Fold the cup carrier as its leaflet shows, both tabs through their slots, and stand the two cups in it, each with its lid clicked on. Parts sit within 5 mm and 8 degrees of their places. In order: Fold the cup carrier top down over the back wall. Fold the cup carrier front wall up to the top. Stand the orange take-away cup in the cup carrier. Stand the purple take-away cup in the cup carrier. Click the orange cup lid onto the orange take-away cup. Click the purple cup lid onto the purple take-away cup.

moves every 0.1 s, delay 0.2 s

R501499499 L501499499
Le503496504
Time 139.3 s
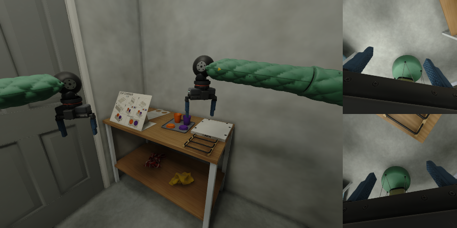C519 R536552394500600500599500515110e646517334 L404567377500600500599500515110e325530280

Le505487502
Le506480499
Le507478499
Le507477498
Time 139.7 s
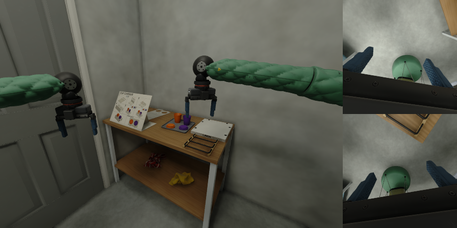C519 R536552394500600500599500515110e646517333 L405567377500600500599500515110e325527279

R500498499 L500498499e508477499
L500498499e509477499
Le510477500
Le510477500
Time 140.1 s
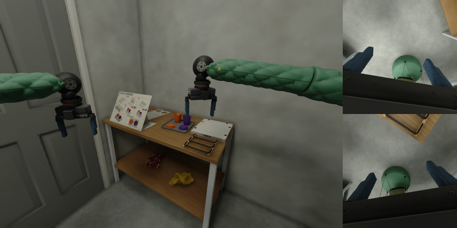C519 R536552394500600500599500515110e646517334 L404567377500600500599500515110e327518276

Le511476500
Le511478501
hold
hold
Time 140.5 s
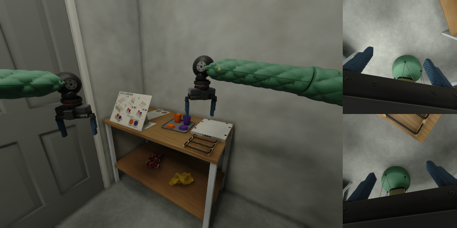C519 R536552394500600500599500515110e646517334 L404567377500600500599500515110e330508274

hold
hold
hold
hold
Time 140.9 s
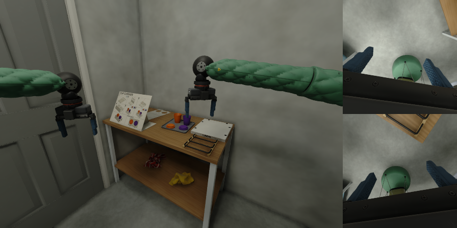C519 R536552394500600500599500515110e646517334 L404567377500600500599500515110e332504273

hold
L500497499
L500495499e503497506
R500499499 L500494499e503494505
L501492499e503493506
R501500499e498498504 L501491499e503493507
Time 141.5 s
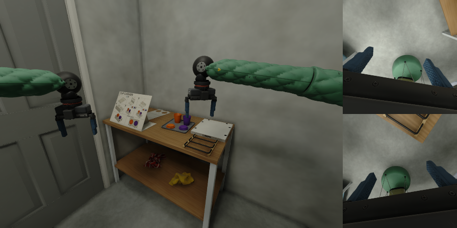C519 R536552394500600500599500515110e646517334 L404567377500600500599500515110e332505273

Re498497504 L501489499e503492507
Re498496505 L500488499e502490506
Re498495505 L500486499e502489506
Re498493505 L500485499e502487507
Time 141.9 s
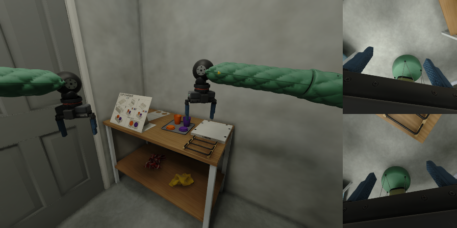C519 R536556394500600500599500515110e646519334 L404567377500600500599500515110e332504273

Re498493505 L501484498e503487507
R500499499e498492505 L501482499e503485507
Re498492505 L501482499e503484507
Re499490505 L500480499e502482507
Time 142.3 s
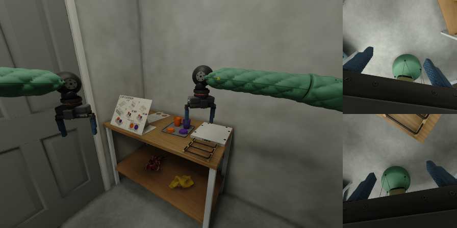C519 R536562394500600500599500515110e647521334 L404567377500600500599500515110e332505273

Re499490505 L500479499e502481507
Re499490506 L500478499e503481507
Re498490506 L501478499e503480507
R501499499e498489506 L501477499e503479507
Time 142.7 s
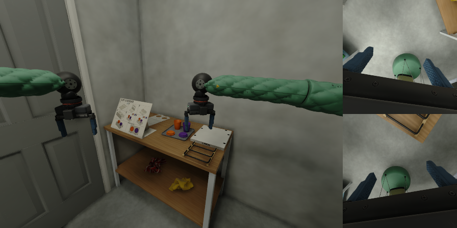C519 R536570393500600500599500515110e648524335 L404567377500600500599500515110e332505272

Re498489506 L500476498e503479507
Re498489506 L500476498e503479507
Re497488506 L500475499e503479507
Re497488506 L501474499e503479507
